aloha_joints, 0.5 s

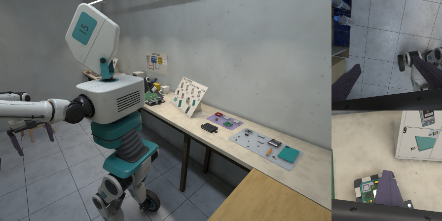R joints 67 22 84 66 85 65 51, 234 -804 849, -43 -50 -75, -76 65 0, 0. L joints -5 112 4 138 104 -73 48, 288 327 915, 0 0 -100, 0 -100 0, 128. Torso joints 316. Base. Camera -619 566 1446, 46 -78 -42, -86 -52 2
[-0.080, 1.959, 0.066, 2.412, 1.821, -1.271, 0.833, 1.00, 1.161, 0.385, 1.473, 1.153, 1.481, 1.134, 0.887, 0.00, 0.316, 0.000, 0.000, 0.000]

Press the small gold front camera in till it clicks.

[-0.094, 1.967, 0.081, 2.413, 1.826, -1.268, 0.839, 1.00, 1.138, 0.388, 1.490, 1.130, 1.488, 1.121, 0.910, 0.00, 0.316, 0.000, 0.000, 0.000]
